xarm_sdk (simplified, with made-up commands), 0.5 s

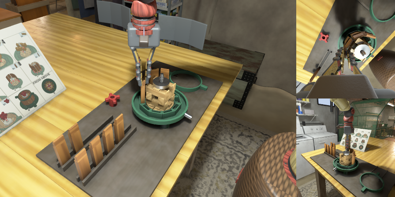R 584 98 166, 0 0 -100, -72 -69 0, 9. Camera 196 548 558, 49 -60 -63, -76 -64 2
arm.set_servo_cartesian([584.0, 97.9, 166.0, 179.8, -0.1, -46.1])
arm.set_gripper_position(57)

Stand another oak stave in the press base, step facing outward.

arm.set_servo_cartesian([584.1, 98.2, 163.9, 179.6, -0.2, -46.1])
arm.set_gripper_position(141)
